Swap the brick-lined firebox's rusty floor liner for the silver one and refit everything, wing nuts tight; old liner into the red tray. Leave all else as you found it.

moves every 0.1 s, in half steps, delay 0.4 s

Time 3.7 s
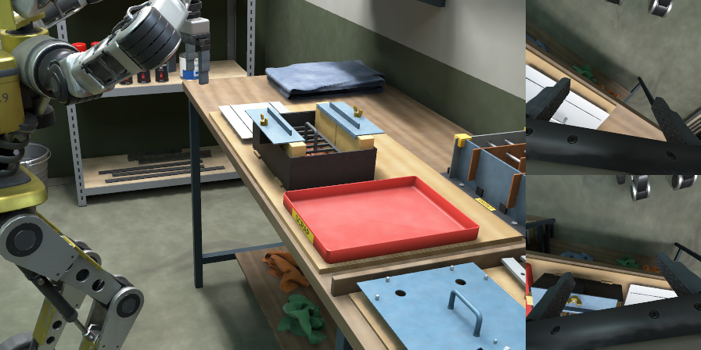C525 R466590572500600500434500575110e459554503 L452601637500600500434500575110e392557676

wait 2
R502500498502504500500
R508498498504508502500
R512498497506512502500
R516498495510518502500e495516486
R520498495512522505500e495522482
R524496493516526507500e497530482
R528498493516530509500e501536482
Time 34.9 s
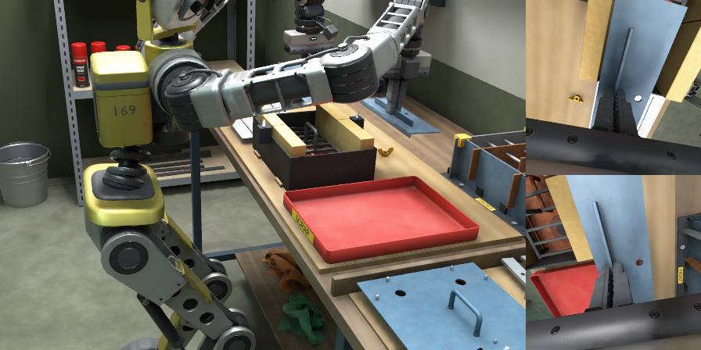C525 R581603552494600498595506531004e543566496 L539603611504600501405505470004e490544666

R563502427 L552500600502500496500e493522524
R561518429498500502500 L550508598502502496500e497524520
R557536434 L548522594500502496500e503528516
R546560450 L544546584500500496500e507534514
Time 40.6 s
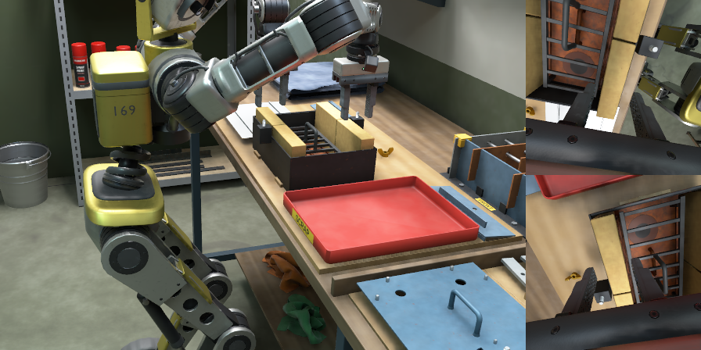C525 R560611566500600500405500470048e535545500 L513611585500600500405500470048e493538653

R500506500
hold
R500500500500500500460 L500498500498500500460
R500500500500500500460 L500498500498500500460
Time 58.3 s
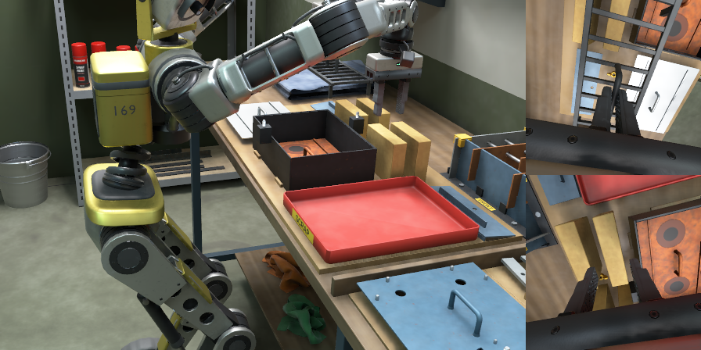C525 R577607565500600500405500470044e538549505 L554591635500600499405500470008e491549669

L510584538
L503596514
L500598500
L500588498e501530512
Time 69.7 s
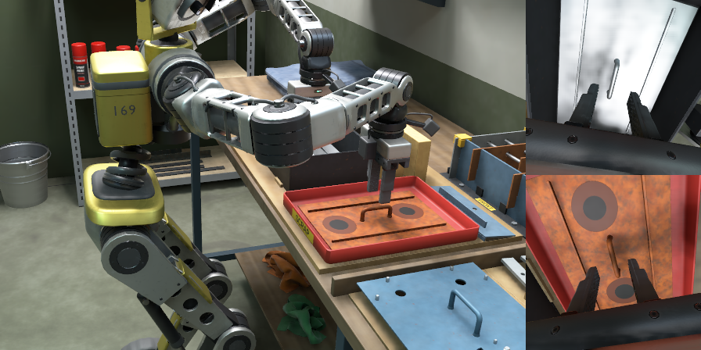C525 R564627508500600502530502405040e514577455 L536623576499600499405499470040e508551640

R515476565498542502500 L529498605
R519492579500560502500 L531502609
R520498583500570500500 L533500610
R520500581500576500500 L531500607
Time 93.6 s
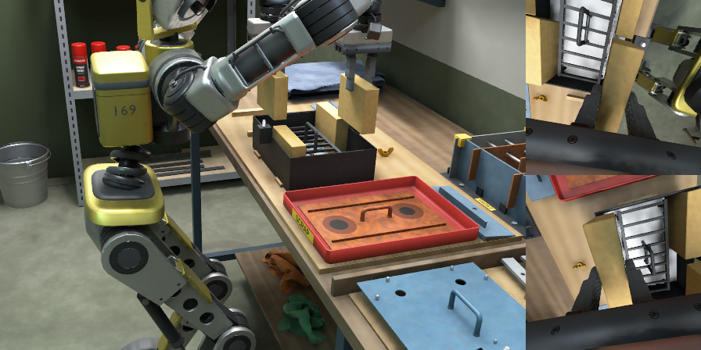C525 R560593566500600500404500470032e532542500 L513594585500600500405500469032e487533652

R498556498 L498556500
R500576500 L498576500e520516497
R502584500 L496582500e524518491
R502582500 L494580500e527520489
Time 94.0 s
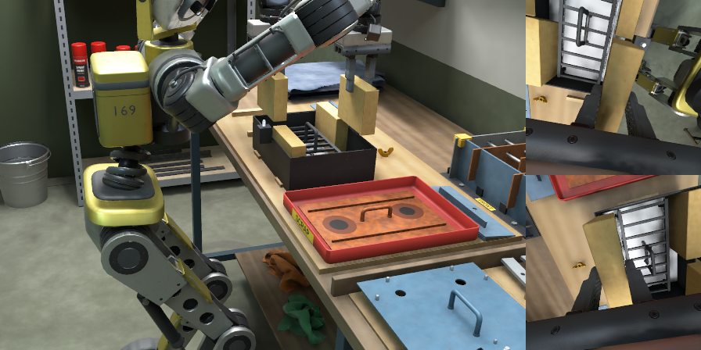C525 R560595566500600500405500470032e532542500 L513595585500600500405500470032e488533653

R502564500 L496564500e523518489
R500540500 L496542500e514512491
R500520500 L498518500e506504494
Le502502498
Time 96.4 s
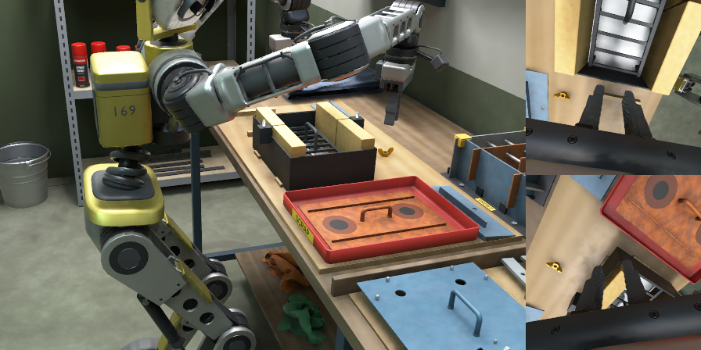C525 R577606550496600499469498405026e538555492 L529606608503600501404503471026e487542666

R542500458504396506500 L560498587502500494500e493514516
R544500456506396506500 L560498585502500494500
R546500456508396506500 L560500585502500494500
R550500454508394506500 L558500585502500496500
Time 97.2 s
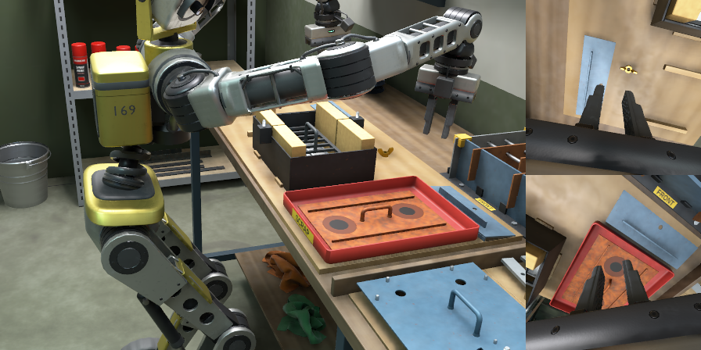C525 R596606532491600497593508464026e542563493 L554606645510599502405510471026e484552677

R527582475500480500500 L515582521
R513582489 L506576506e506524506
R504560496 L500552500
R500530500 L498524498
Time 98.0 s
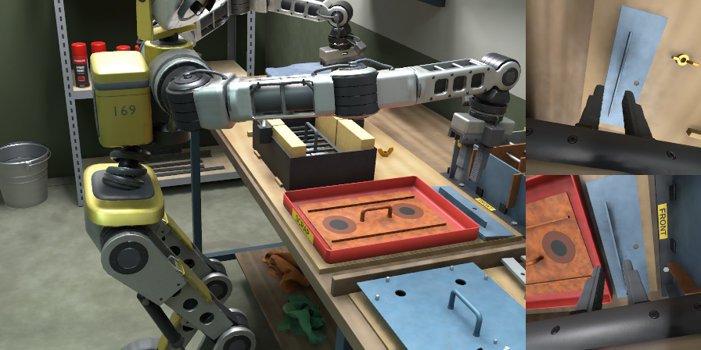C525 R609625519489599496595512530026e547574500 L565625661511599504405512471026e490562678

R498536498502500500500 L498536502
R498556498 L498556502
R500562500 L498562500
R500552502 L498552500
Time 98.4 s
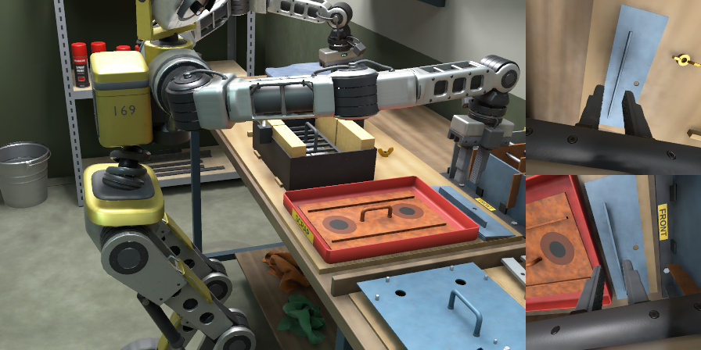C525 R609626519489599496595512530026e547575500 L565626661512599503405512471026e490563678

R500532500 L500534500
R500514500 L500514500
hold
hold
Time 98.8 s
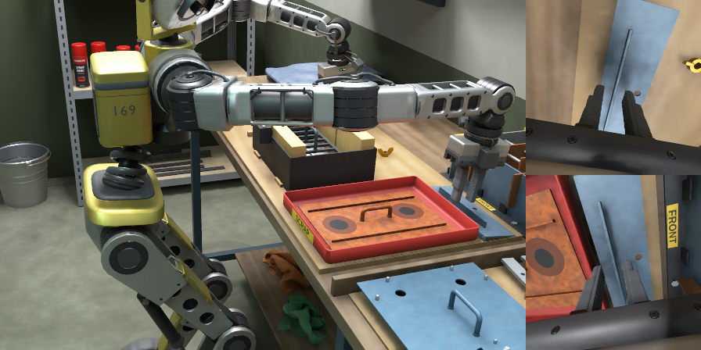C525 R609637519489599497595512530026e547580498 L565637661511599503405512471026e491567679

R500498500500500500474 L500500500500498500474
hold
L500500500500500500500
hold
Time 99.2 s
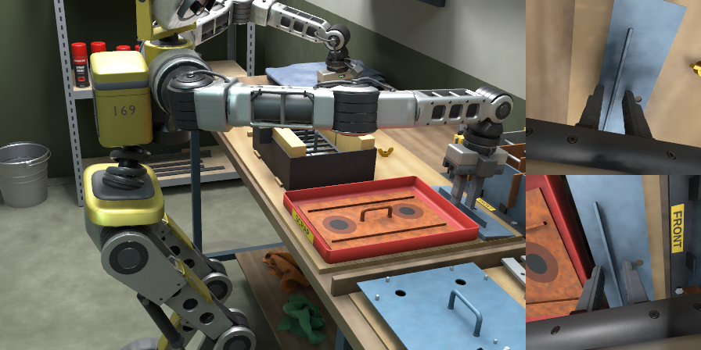C525 R609640519489599497595512530026e547582498 L565640662511599503405512471026e491569680

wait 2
R500480500 L500476500
R500458500e500474504 L500446500
R498426500 L502410500
R498404500 L498390498
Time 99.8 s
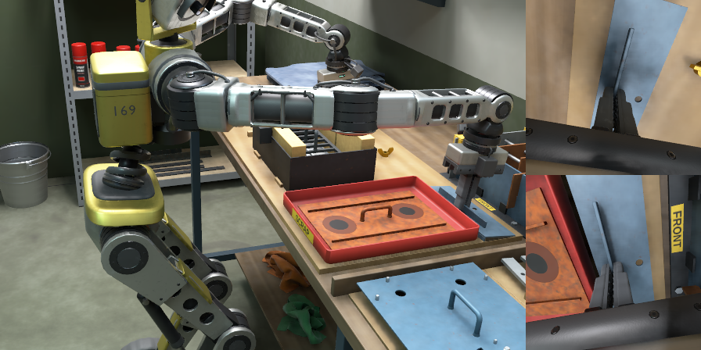C525 R609640519489599497595512530004e547581498 L565640662511599504405512471004e491569680

R500396502 L493384488e486450489
R498398504 L487392475e487448485
R485408515 L474414449e487454485
R471420531 L461440424500500502500e487462487
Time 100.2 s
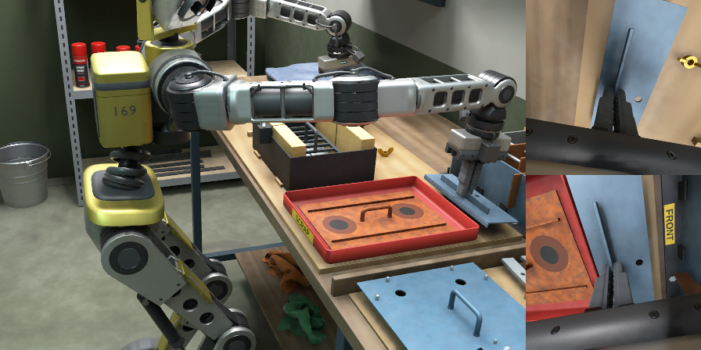C525 R609630519489599497595512530004e547577498 L565628662511599503405512471004e490565679

R456448550500500498500 L452466410e491470488
R443474566 L448484404498500504500e495474486
R437490573502500496500 L446496400e501478484
R435494573502500496500 L448498400498500504500e507478478
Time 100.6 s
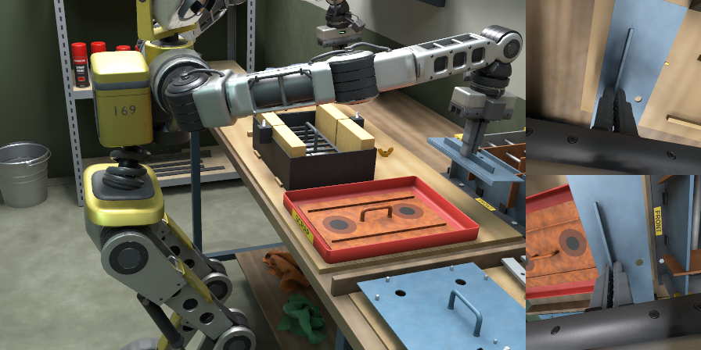C525 R607610521489599497595512530004e546568502 L561608654511599504405512471004e487555677

R435496573502500496500 L448498402498500504500e511476472
R437498575502500496500 L448498402498500506500e514476465
R437498575502500496500 L446498402498500506500e518478461
R437498575502500496500 L446496400e520478457
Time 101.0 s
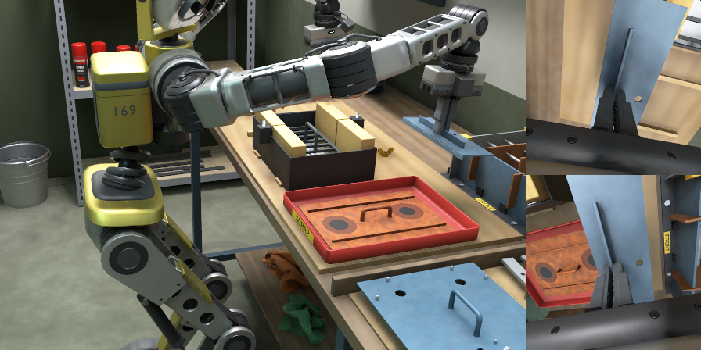C525 R594605537492600497595509530004e542563495 L549605631509600503405509470004e486548673

R437496575504500494500 L448496400498500504500e520476451
R437498575 L448498402498500506500e521476443
R437498573502500496500 L448498402
R437496575502498496500 L448498402498502504500
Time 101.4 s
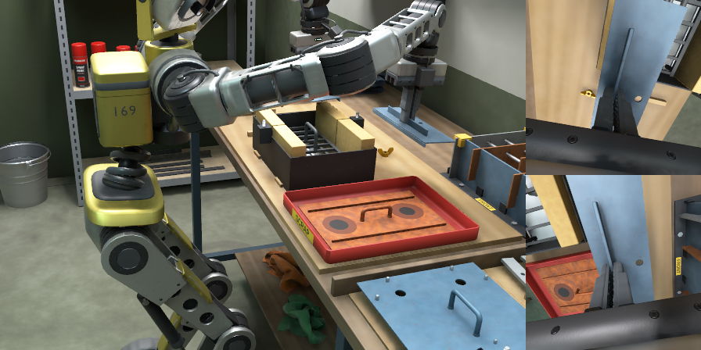C525 R582605550494600498595506530004e542562495 L539605612506600502405506470004e489545667

R437496573502498496500 L446496402498502504500
R439496571500500496500 L450496404498500504500
R449496558e498482540 L459498420
R464496542502500498500e497484528 L469498441
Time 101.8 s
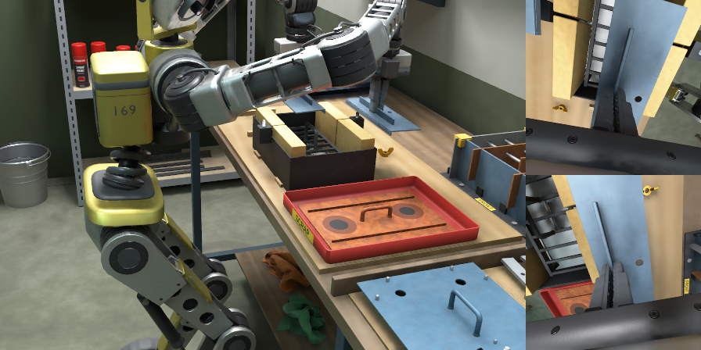C525 R568605566498600499595503530004e542559500 L528605591503600501405503470004e493540655

R481498521 L483496467
hold
hold
L500498502500500502500
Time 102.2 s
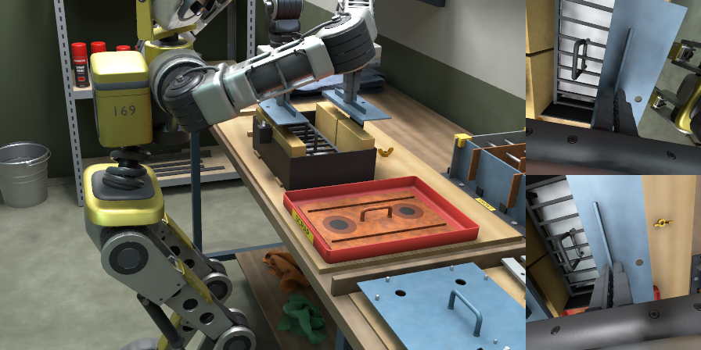C525 R557605580500600500595500530004e543556509 L519606572501600500405501470004e497537641

hold
hold
hold
R500496500
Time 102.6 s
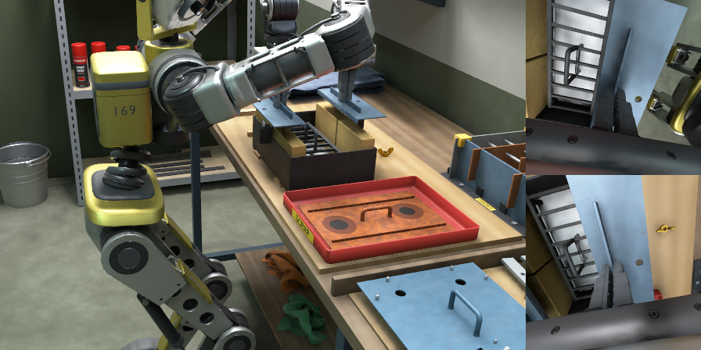C525 R555605582500600500595500530004e543555511 L517605570501600500405501470004e497536638

L498496500
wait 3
R500514502 L500514500
R500530502 L500530500
R500536500 L500534500
R500528500 L502528500e504504494
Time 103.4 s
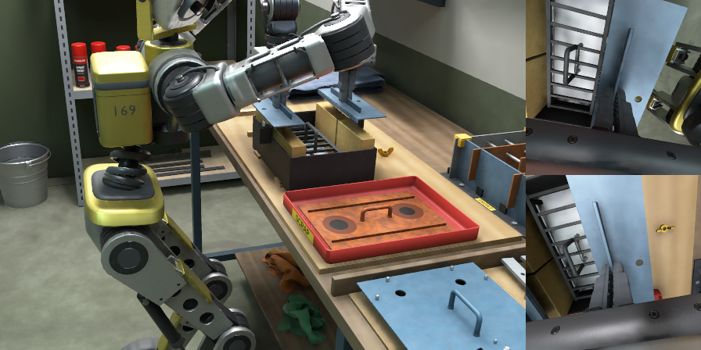C525 R555605582500600500595500530004e543555511 L517605570500600500405500470004e497536638

R498522500 L500522500
R500518500 L500518500
R500510500 L498510500
hold
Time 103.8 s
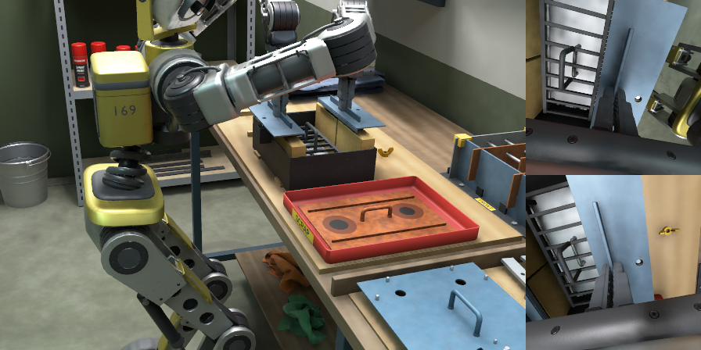C525 R556611582500600500595500530004e544557511 L517612570500600500405500470004e499538637

hold
R498504500498500500522 L498502500500500500522
hold
L500502500
hold
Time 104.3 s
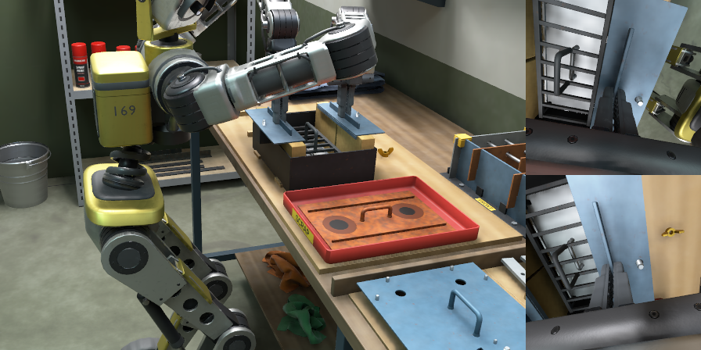C525 R556615582500600500595500530004e544559510 L517615570500600500405500470004e499538636

R500494500 L500488500
R500484500 L500466500
R502474500 L505456512
R502464502 L514462535
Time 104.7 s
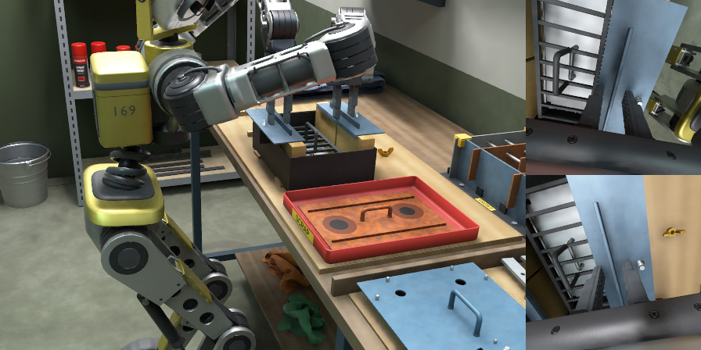C525 R555615582500600500595500530026e544559511 L517615570500600500405500470026e499538636

R510464504 L525476561
R522474507 L536490584
R538488512 L542500598500500500526
R549496516 L542502600e477518573
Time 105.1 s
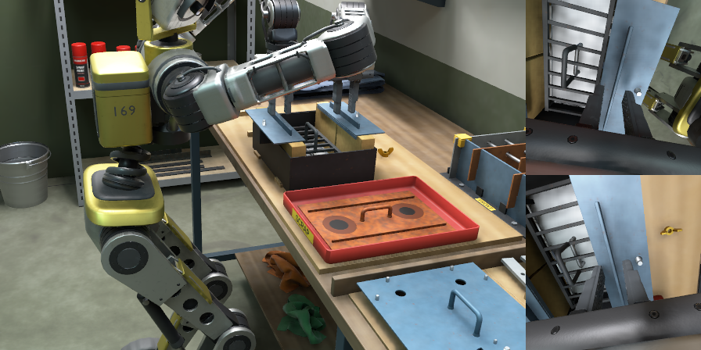C525 R555611582500600500595500530026e544558511 L518609572500600500405500470026e498537638

R557500519500500500526 L542500600e475516567
R561500517 L542498600e475520561
R561502517 L542500600e477524557
R561504519 L542502600e478524551
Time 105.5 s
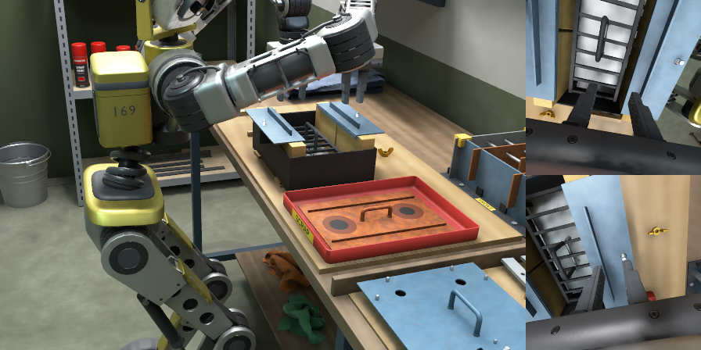C525 R561606584500600500595500530026e544557514 L526607590500600500405500470052e495540652

R557512519 L542500598
R549524514 L542500598
R536540510 L542504598
R522552507 L540514594
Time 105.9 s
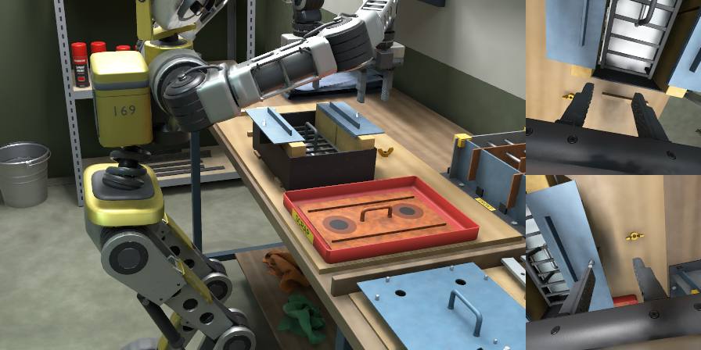C525 R574607588500600500595500530052e545559521 L534607611500600500405500470052e490544665

R512558505 L533538576
R504556502 L520572547
R500546500 L509584522e508530510
R500534500 L504572506
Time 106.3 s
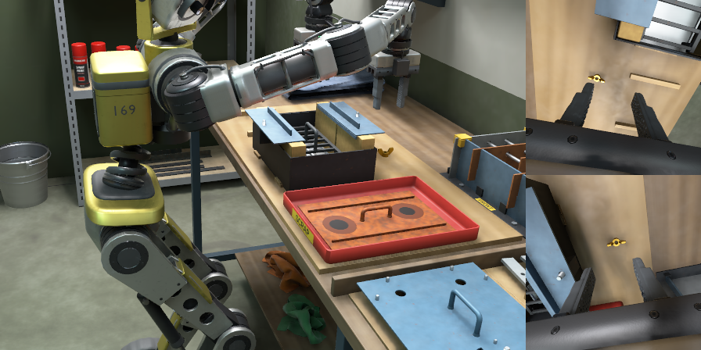C525 R583613590500600500595500530052e546563529 L543607632500600499405500470052e486550674

R500520498 L500546500
L500520498
hold
hold
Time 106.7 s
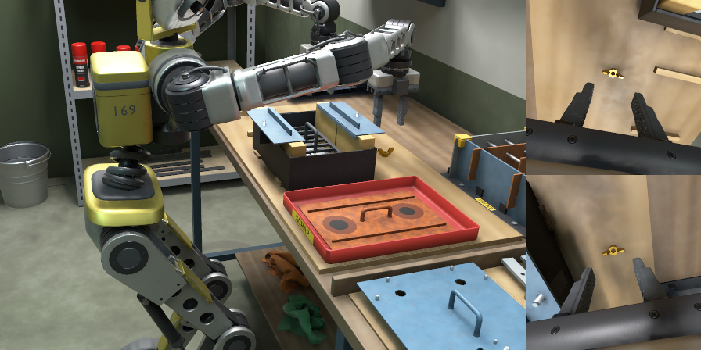C525 R584624591500600500595500530052e547569529 L547622641500600500405500470052e486557679

hold
hold
hold
hold
R500526500502502500500 L502524500500504500500
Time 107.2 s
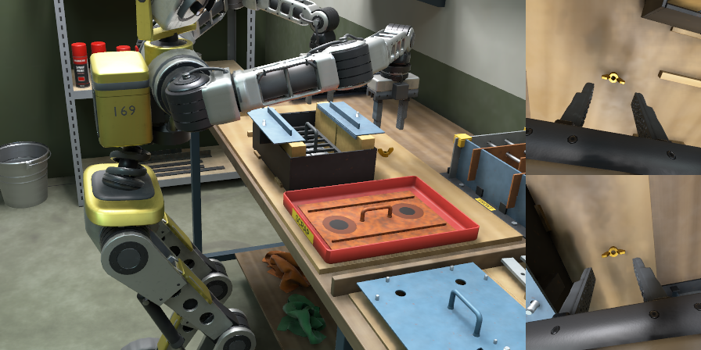C525 R584626591500600500595500530052e547570529 L547626641500600500405500470052e487559679

R500552500502506500500 L502550500500508500500
R502566500 L500566500
R500560502e504522504 L500560500
R498542502 L500540500
R500520500 L500520500
R500506500 L500508500
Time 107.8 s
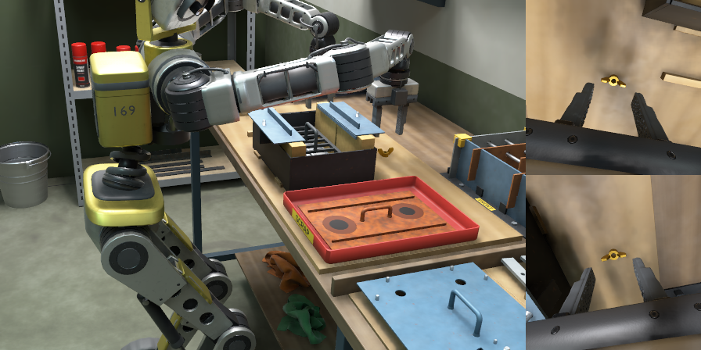C525 R584631591500600501596500528052e548573528 L547631641500600500404500473052e488561679

R500502500
hold
R500500500500500500460 L500500500500500500460
R500500500500500500460 L500500500500500500460
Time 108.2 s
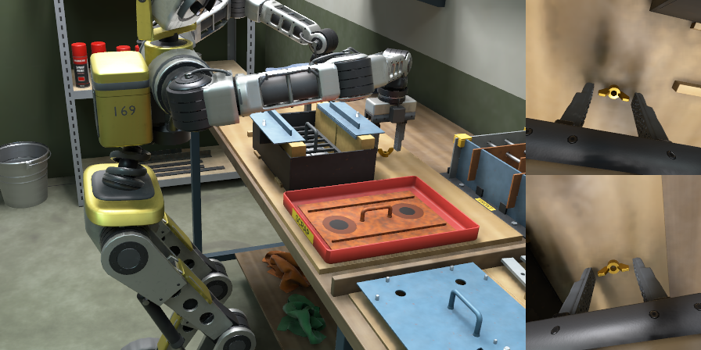C525 R584640591500600500596500527052e549576529 L547640641500600500404500474052e490565679

R500500500500500500460 L500500500500500500460
L500500500500500500490
L500500500500500500490
L500500500500500500490
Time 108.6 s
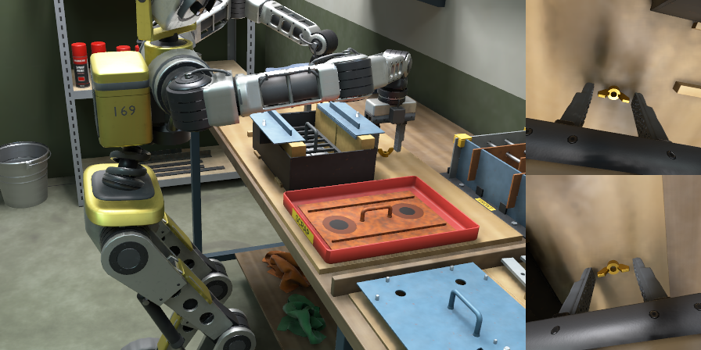C525 R584640591500600500596500527041e549576529 L547640641500600500404500474044e490565680

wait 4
R500492500 L500474500
R500480500 L500444500
R500464500 L498412498e484460495
R500454500 L496394494e482452491
R500444500 L491390482e483450487
R500440500 L481396467
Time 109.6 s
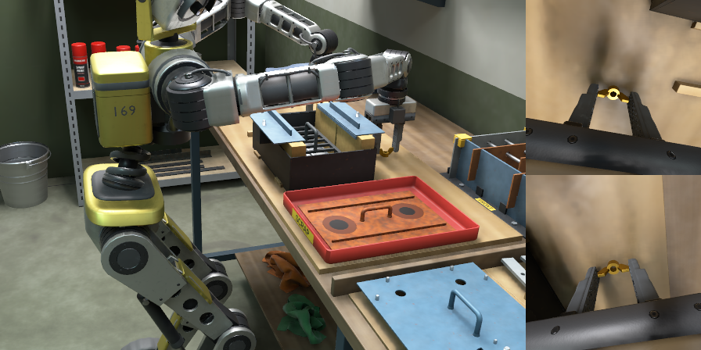C525 R584640591500600500596500527041e549576529 L547639641500600500404500474041e489565680

R500438500 L470412445500494502500
R500438498 L461430424500488502500
R498438498 L454456410500480500500
R496438498 L450478402500476500500e504458462
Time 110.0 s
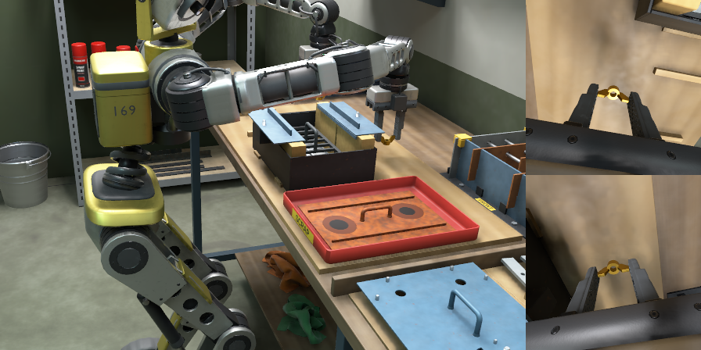C525 R584631591500600501596500527041e548572528 L546618639501600500404501474041e486555678

R490442498 L448492400500472500500e508460454
R482444495500502500500 L446498400500468500500e508462450
R468452491500510500500 L446500398498466500500e508464444
R459460486500520500500 L446500398498466500500e509462436
